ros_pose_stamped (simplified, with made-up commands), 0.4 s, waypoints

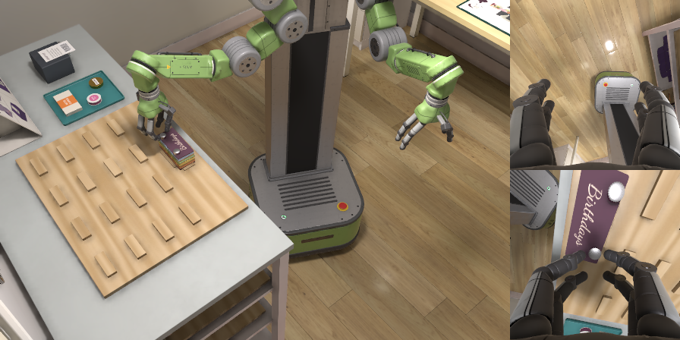R 180 -552 90, -1 0 -100, 70 -71 -1, 26, tips 18 -21 147, 18 21 147, -18 20 146, -18 -20 146. L 394 235 98, 0 0 -100, 0 -100 0, 126, tips 18 74 147, 18 -74 147, -18 -74 147, -18 74 147. Base. Camera 1410 -466 1285, -64 11 -76, 20 98 -2
right_pose: {position: {x: 0.1799, y: -0.5522, z: 0.0901}, orientation: {x: -0.925, y: -0.379, z: 0.002, w: 0.003}}
right_gripper: {position: 0.0257}
right_thumb: {thumb_x: 0.0185, thumb_y: -0.0207, thumb_z: 0.1468}
right_index: {index_x: 0.0184, index_y: 0.0209, index_z: 0.1468}
right_middle: {middle_x: -0.0184, middle_y: 0.0200, middle_z: 0.1462}
right_ring: {ring_x: -0.0184, ring_y: -0.0197, ring_z: 0.1460}
left_pose: {position: {x: 0.3944, y: 0.2346, z: 0.0985}, orientation: {x: -1.000, y: 0.000, z: 0.000, w: 0.001}}
left_gripper: {position: 0.1261}
left_thumb: {thumb_x: 0.0184, thumb_y: 0.0740, thumb_z: 0.1466}
left_index: {index_x: 0.0184, index_y: -0.0741, index_z: 0.1465}
left_middle: {middle_x: -0.0184, middle_y: -0.0741, middle_z: 0.1465}
left_ring: {ring_x: -0.0184, ring_y: 0.0741, ring_z: 0.1465}
base: {forward: 0.0000, left: 0.0000, turn_left: 0.000}

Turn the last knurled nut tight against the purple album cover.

right_pose: {position: {x: 0.1947, y: -0.5582, z: 0.0909}, orientation: {x: -0.672, y: -0.740, z: 0.001, w: 0.002}}
right_gripper: {position: 0.0260}
right_thumb: {thumb_x: 0.0185, thumb_y: -0.0208, thumb_z: 0.1468}
right_index: {index_x: 0.0184, index_y: 0.0215, index_z: 0.1469}
right_middle: {middle_x: -0.0184, middle_y: 0.0207, middle_z: 0.1462}
right_ring: {ring_x: -0.0184, ring_y: -0.0204, ring_z: 0.1461}
